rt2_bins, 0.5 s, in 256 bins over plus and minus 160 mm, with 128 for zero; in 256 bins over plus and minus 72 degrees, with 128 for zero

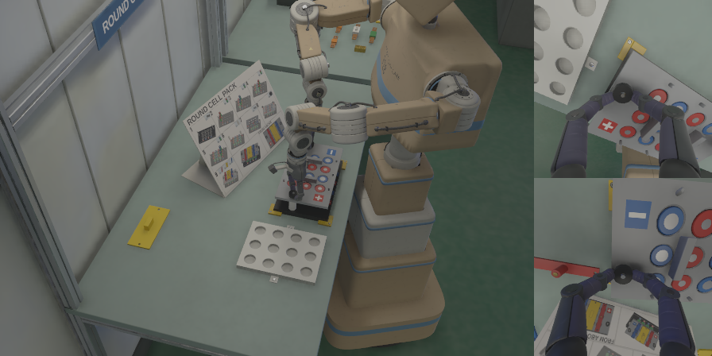R 313 -84 92, 0 0 -100, 38 92 0, 21, tips 0 -19 145, 0 19 146. L 409 144 91, -1 0 -100, 16 -99 0, 21, tips 0 19 145, 0 -19 146. Base. Camera 685 1331 1369, -11 -70 -71, -99 15 0

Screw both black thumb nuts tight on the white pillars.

0 128 128 133 128 128 129 237 128 109 137 128 156 142 126 127 128 128 129 136 231 128 148 137 128 101 142 128 128 128
